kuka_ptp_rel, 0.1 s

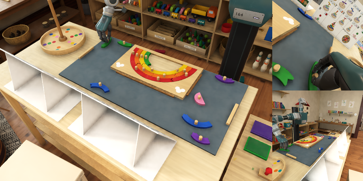R joints 115 103 -123 72 110 -49 -39, 382 -662 37, 0 0 -100, 100 -1 0, 6, tips 15 34 125, 24 56 126, 7 55 125, -10 40 63, -21 39 57. Torso joints 584. Base. Camera 1189 148 780, -54 -42 -73, -56 83 -6

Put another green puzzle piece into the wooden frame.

PTP_REL {A1 -0.16, A2 0.24, A3 2.02, A4 0.38, A5 -1.23, A6 -1.61, A7 0.90}
GRIP(0.0)
